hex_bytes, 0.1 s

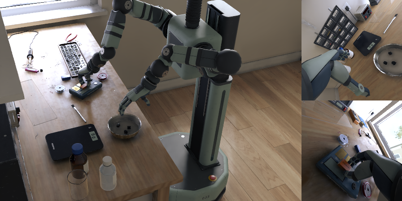R -293 1123 1600, 1 100 0, -80 1 60, 18, tips 13 25 104, 20 54 105, 5 55 105, -8 36 46. L -34 964 1216, 1 100 1, 92 -1 39, 81, tips 12 20 98, 18 -100 98, 3 -100 100, -10 -100 96. Camera 1166, 2 60 80, 100 -3 0

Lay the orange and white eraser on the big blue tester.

800800800800800800F6B8017B582180A827808804811805800800800800800800800800800000800800800800800800800800800800800800
